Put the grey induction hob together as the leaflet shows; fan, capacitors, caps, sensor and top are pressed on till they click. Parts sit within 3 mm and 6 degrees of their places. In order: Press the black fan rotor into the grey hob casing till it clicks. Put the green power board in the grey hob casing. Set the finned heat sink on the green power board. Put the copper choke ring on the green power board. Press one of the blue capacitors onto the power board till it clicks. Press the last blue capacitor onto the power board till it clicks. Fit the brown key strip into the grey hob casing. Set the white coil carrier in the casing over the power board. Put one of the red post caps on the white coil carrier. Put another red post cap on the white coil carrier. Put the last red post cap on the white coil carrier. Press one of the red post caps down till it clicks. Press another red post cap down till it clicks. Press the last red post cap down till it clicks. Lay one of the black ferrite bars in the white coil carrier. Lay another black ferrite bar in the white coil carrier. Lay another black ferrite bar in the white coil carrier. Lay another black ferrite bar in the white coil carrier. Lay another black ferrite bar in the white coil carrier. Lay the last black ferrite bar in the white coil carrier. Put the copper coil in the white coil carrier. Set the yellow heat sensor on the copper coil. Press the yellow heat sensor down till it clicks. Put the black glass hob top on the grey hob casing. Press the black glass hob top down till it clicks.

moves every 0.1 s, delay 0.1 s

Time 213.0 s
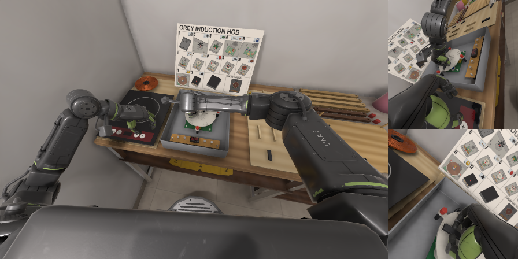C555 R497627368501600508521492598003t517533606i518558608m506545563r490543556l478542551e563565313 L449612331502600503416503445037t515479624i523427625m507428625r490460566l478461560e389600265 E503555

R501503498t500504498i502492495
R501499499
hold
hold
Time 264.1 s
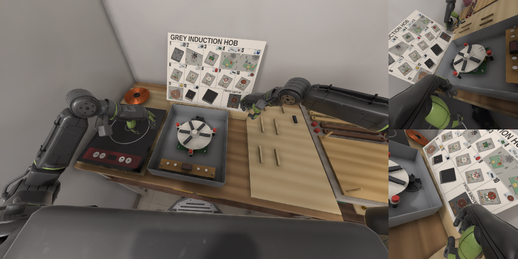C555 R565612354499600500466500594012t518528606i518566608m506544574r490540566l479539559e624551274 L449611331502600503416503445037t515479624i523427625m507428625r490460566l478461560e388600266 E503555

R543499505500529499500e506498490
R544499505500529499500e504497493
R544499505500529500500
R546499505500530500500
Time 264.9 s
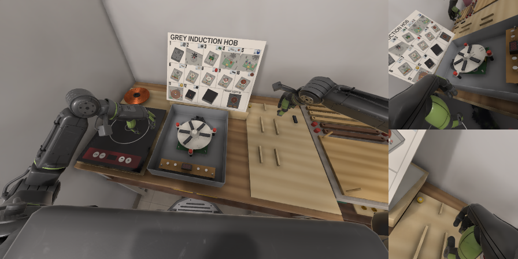C555 R602612359499600500546501589012t518528606i518566608m506544574r490540566l479539559e626551269 L449611331502600503416503445037t515479624i523427625m507428625r490460566l478461560e388600266 E503555

R553508504500529499500e495500510
R552514504500528499500e494503511
R544526503500526499500
R535533502501523499500
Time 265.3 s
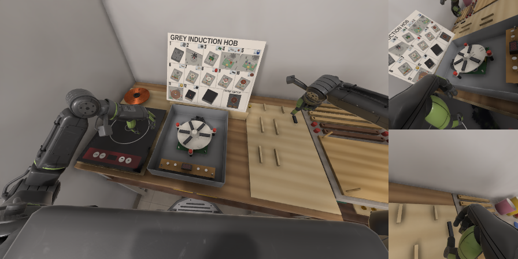C555 R625617361499600500579501561012t518528606i518566608m506544574r490540566l479539559e625552272 L449611331502600503416503445037t515479624i523427625m507428625r490460566l478461560e388600266 E503555

R521533500501516499500
R508527499500509500500
R500515499500504500500
hold
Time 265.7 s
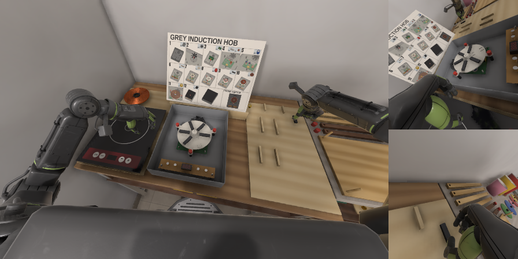C555 R635630362499600501592501539012t518528606i518566608m506544574r490540566l479539559e621558278 L449611331502600503416503445037t515479624i523427625m507428625r490460566l478461560e388600266 E503555

hold
hold
hold
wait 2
R498498500
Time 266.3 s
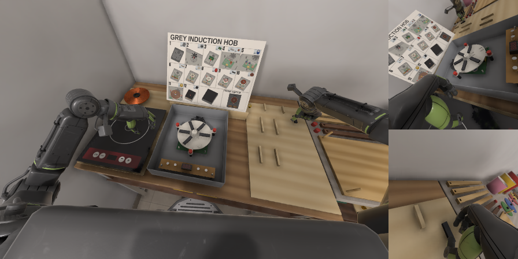C555 R635632362499600501592500538012t518528606i518566608m506544574r490540566l479539559e620558279 L449611331502600503416503445037t515479624i523427625m507428625r490460566l478461560e388600266 E503555

hold
R498499499
R499499499
hold
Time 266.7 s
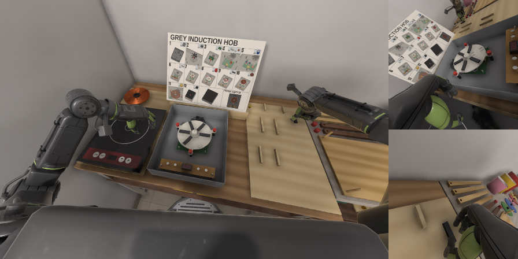C555 R634632362499600501592500539012t518528606i518566608m506544574r490540566l479539559e620558279 L449611331502600503416503445037t515479624i523427625m507428625r490460566l478461560e388600266 E503555

R499500500t499495500i499505500
R498502500
R498503501
R499503500
R500504500
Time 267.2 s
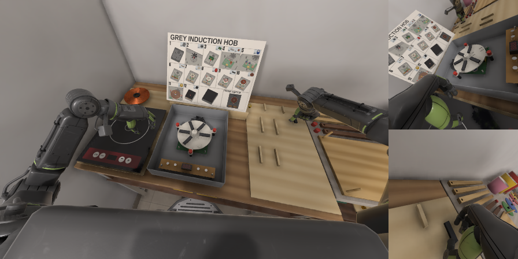C555 R634633363499600501592501539019t517523606i517571608m506544574r490540566l479539559e620559280 L449611331502600503416503445037t515479624i523427625m507428625r490460566l478461560e388600266 E503555

R500504499
R499503499
R499502499
R499502499
